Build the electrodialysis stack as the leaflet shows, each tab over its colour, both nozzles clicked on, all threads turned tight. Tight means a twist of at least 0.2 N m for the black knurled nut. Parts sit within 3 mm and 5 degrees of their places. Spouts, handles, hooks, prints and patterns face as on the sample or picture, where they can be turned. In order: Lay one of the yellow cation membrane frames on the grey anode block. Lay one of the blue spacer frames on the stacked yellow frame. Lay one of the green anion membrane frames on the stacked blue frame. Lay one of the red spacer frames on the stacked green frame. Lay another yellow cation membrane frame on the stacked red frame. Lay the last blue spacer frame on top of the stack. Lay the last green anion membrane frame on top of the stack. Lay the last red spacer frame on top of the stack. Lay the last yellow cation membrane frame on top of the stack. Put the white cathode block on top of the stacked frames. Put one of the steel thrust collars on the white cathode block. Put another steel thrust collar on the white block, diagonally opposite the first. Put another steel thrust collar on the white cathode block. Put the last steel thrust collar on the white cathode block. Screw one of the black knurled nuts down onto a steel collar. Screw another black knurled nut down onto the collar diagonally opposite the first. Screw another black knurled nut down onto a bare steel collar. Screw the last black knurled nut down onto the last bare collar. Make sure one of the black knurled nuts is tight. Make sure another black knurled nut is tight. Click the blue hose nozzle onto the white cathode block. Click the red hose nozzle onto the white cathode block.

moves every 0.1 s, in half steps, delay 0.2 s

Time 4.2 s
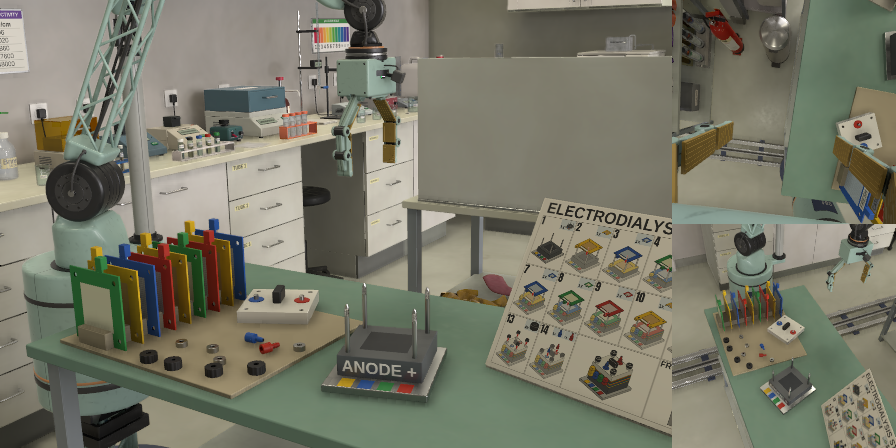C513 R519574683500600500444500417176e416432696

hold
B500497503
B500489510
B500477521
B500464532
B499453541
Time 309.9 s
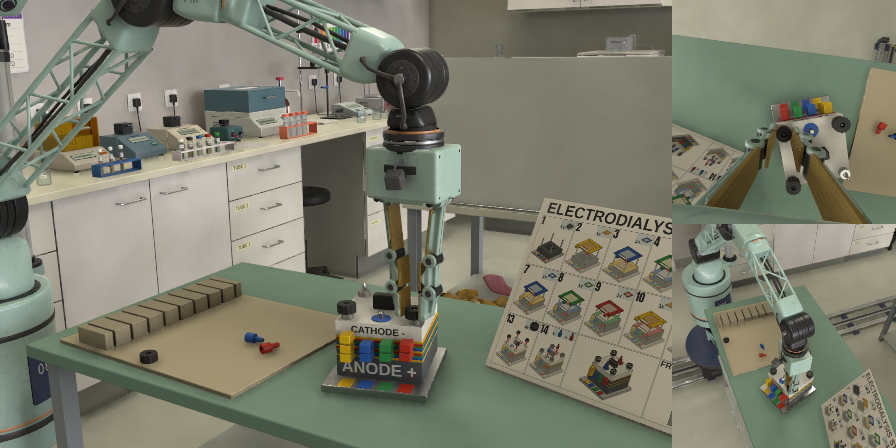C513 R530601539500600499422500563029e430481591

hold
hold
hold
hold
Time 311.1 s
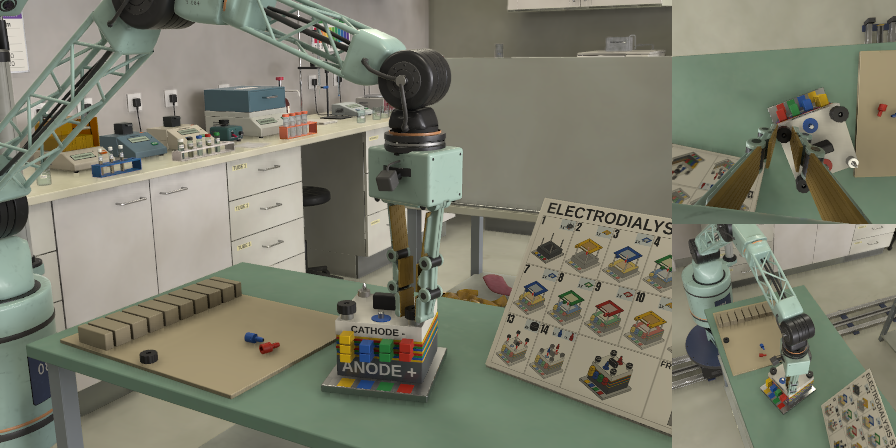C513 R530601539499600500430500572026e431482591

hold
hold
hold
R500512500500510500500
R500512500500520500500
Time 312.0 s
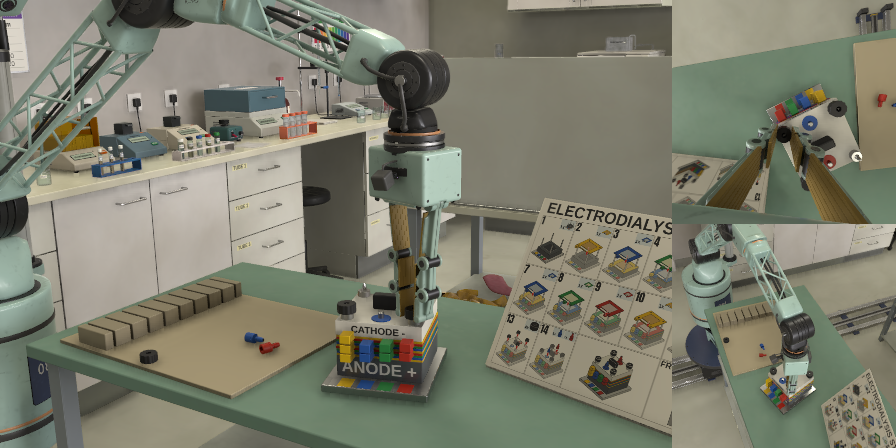C513 R530601539500600500437500578026e430481591

hold
hold
R500512500500512500500
R500512500500522500500
R500512500500526500500
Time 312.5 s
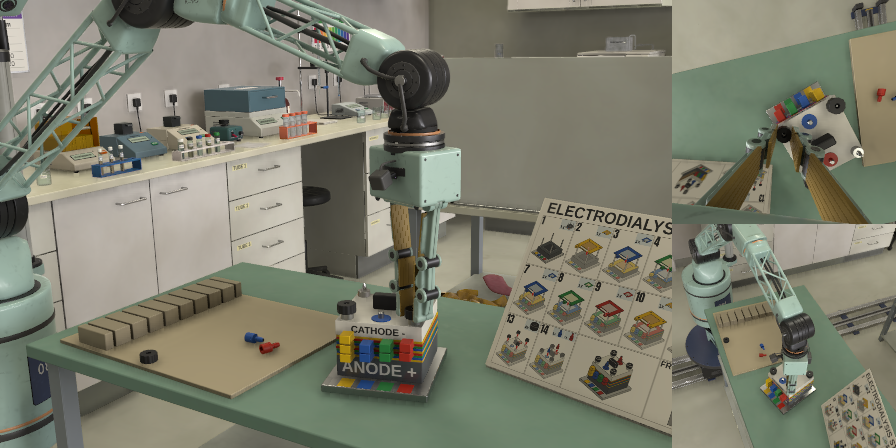C513 R530601539500600500442500581026e430481591

R500512500500524500500
R500512500500516500500
hold
hold
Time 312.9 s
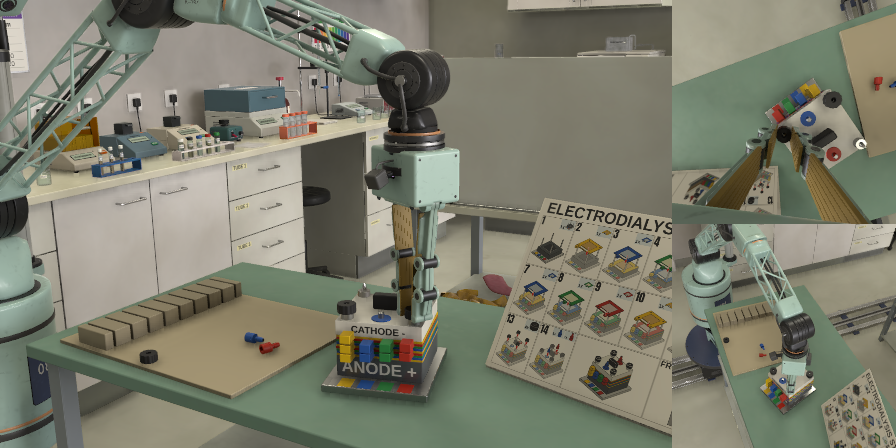C513 R530601539500600500453500588026e430481591

R500512500500514500500
R500512500500522500500
R500512500500528500500
R500510500500528500500
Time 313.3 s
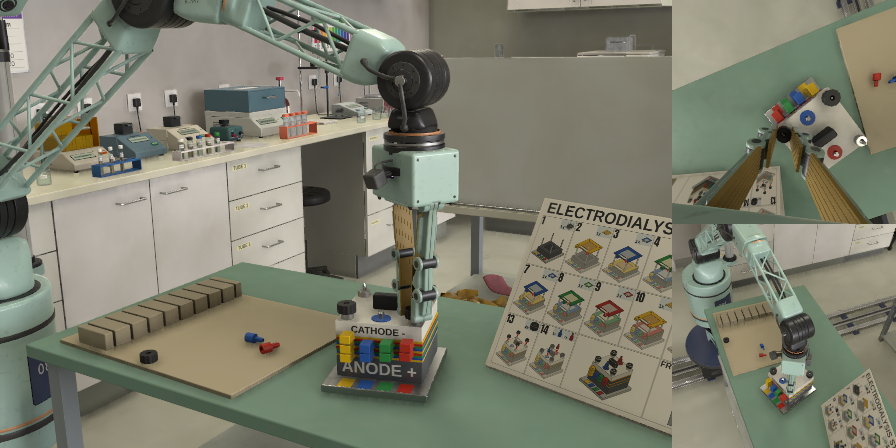C513 R530601539500600500456500590026e430481591

hold
R500510500500512500500
hold
hold
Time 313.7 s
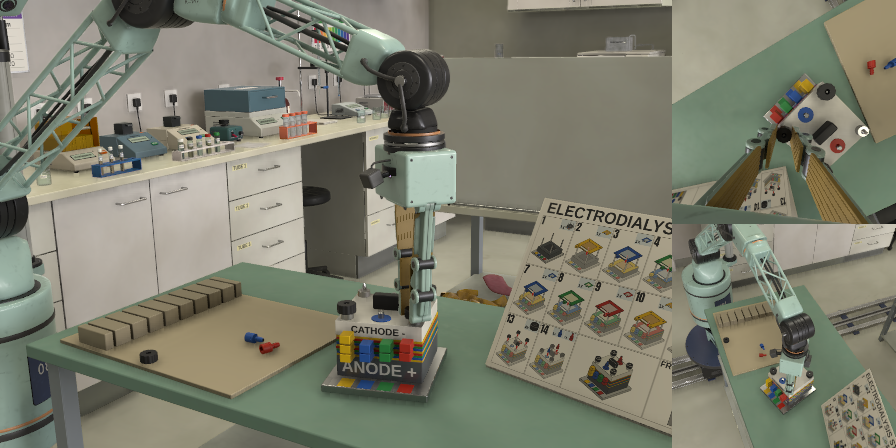C513 R530601539500600500467500594027e430481591

R500504500500508500510
R500500500
R500498500
hold
hold
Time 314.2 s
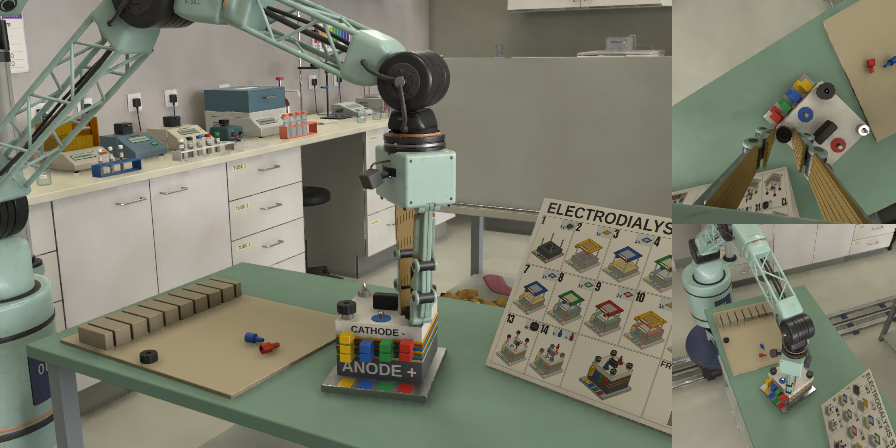C513 R530602539500600500469500595038e430481591

hold
hold
hold
R500474500
R496448501500498500500
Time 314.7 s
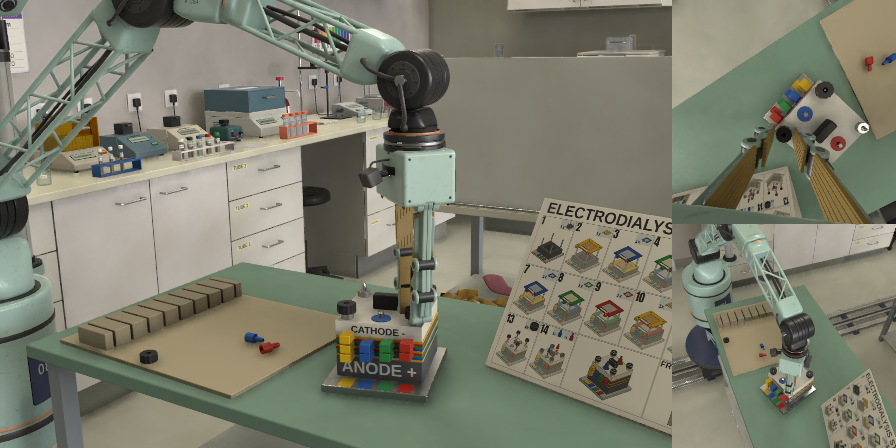C513 R530601539500600500471500596037e430481591

R469442508500490500500
R440460516501478502500
R412480522501468502500
R397488528500462500500
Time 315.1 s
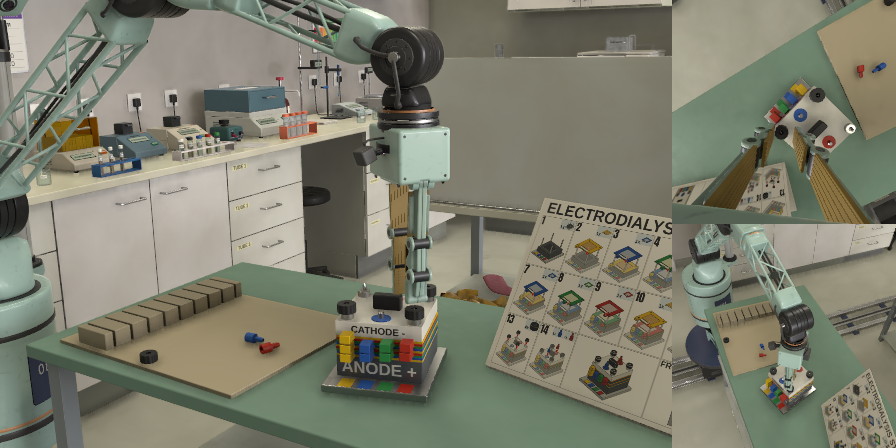C513 R526593540500600499467500594037e427477592

R389494529501460502500
R389494529501460502500
R391498528501460504500
R390502531501460504500
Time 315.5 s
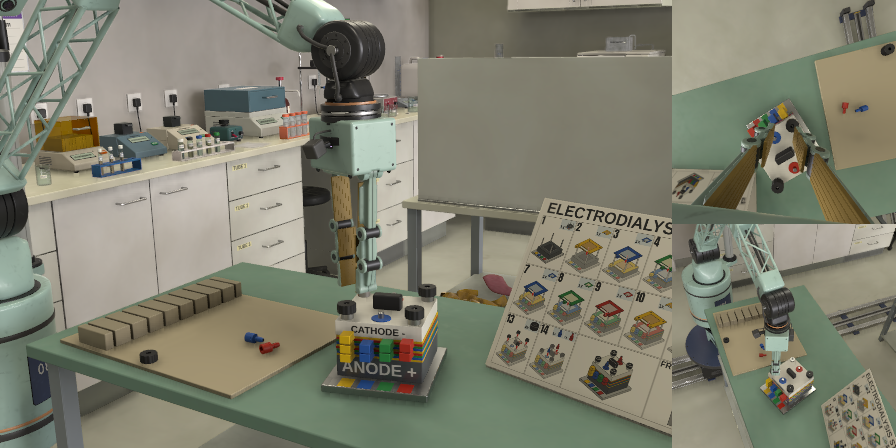C513 R506590545501600499443502582037e412461598

R394510529502460506500
R393518528502462506503
R395526527502462506500
R395530529501460504500
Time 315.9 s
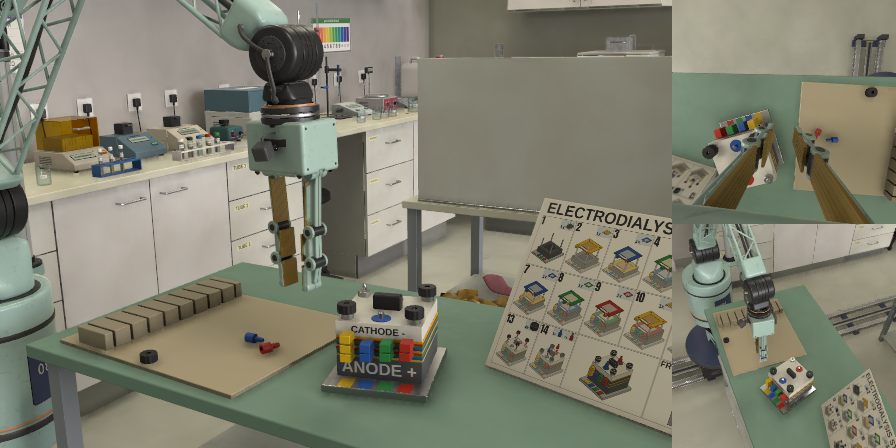C513 R483592551502600499422502562037e396448603

R397532528501460504500
R395532527502460506500
R395532529502460506500
R397534528501460504500
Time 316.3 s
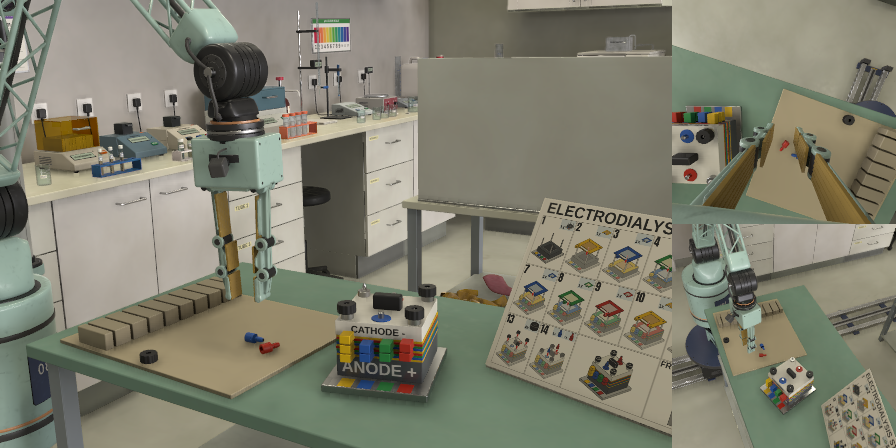C513 R464597556502600499409502541040e384440607

R397532528501460504500
R397532526501460504500
R398532525500462504500
R407530524500464504500
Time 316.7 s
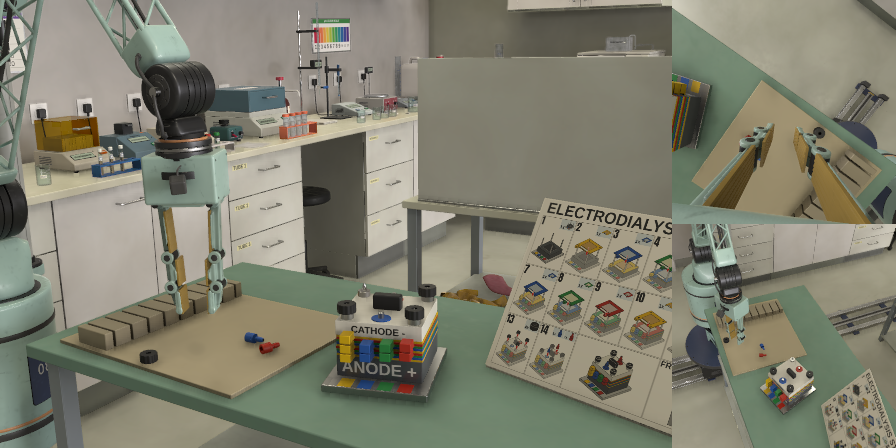C513 R440605562502600499400502509040e374435610

R429530520501470504500
R449532513501478504500
R469540508501488504500
R481544505
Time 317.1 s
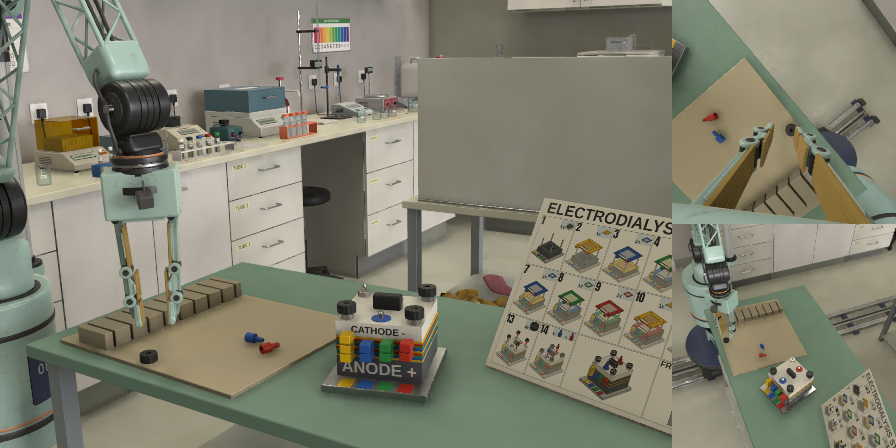C513 R423611566502600499401502485040e366432611

R490534502
R498516501
hold
R502502499
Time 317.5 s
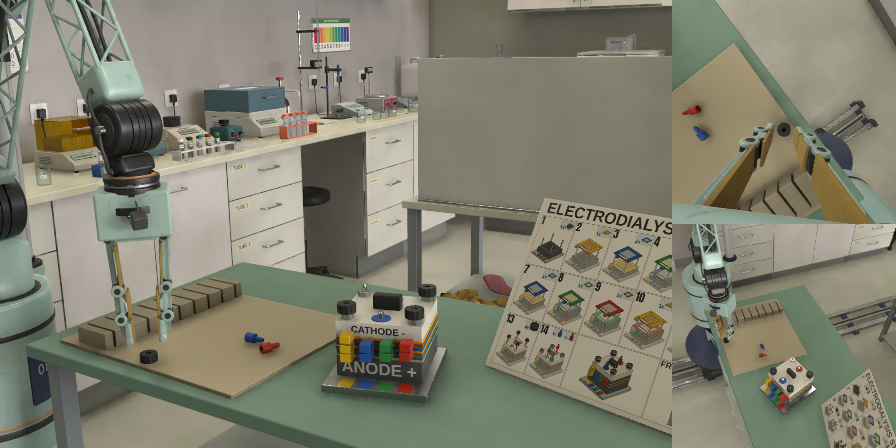C513 R419619567501600500402501481040e369434607

hold
R500500500
R500502500500500500497
R500518500
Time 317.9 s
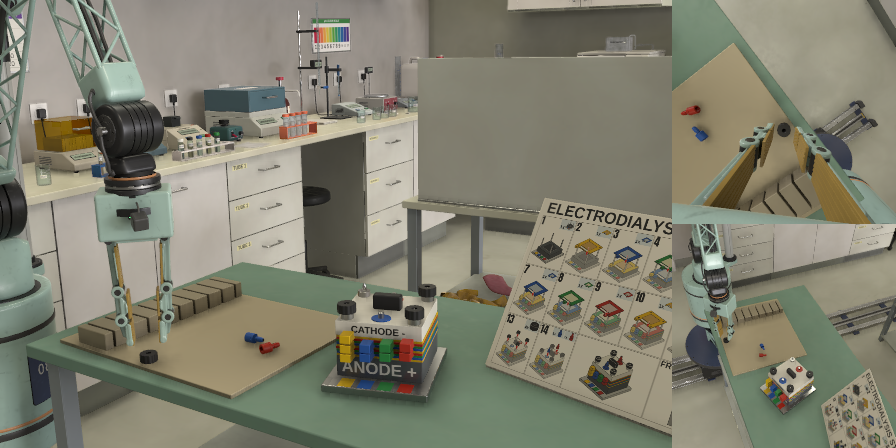C513 R419619567500600500402500482040e370435607

R501536502
R501542502
R499534503
R498520501
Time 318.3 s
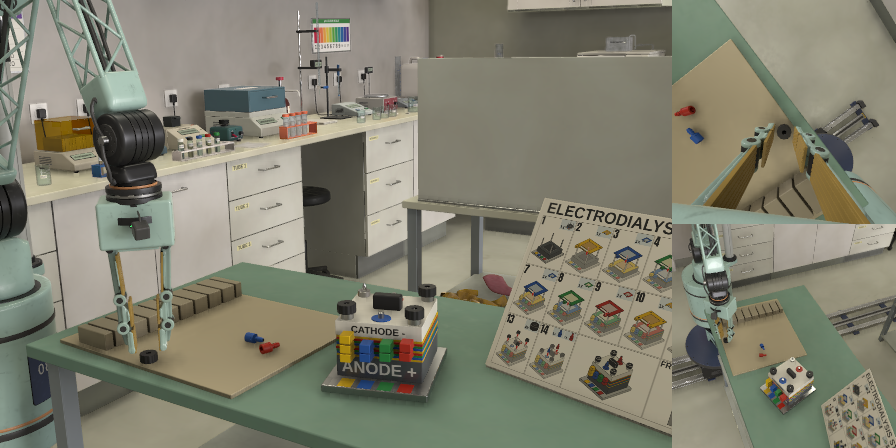C513 R419624567500600500402500482037e372436605

hold
hold
R502498499498500501487
hold
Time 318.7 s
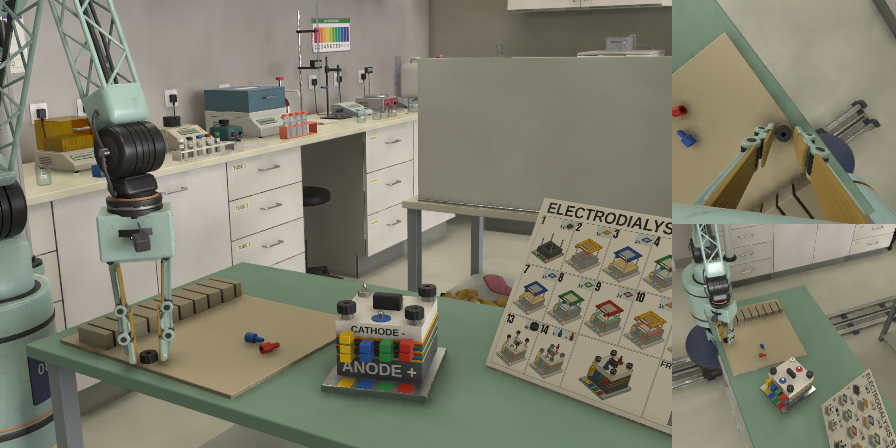C513 R419627568500600500402500482037e376439602

R500500500
hold
hold
R500500500500500500494
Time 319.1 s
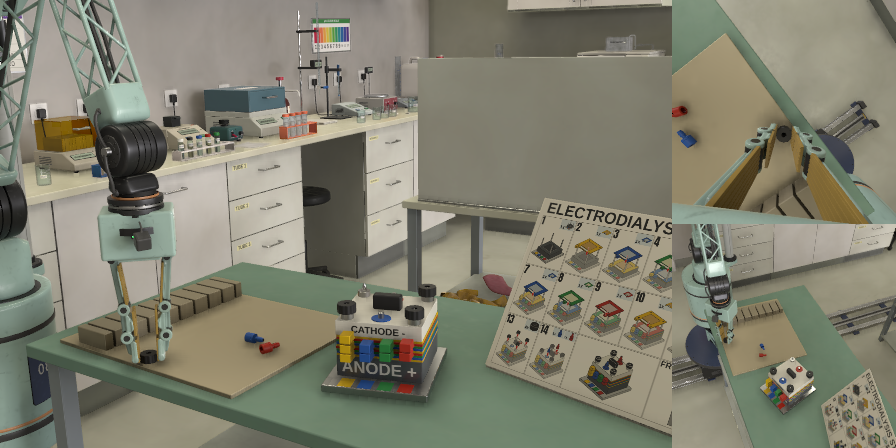C513 R419627568500600499402500482028e376438603

hold
hold
R502474499
R506450500
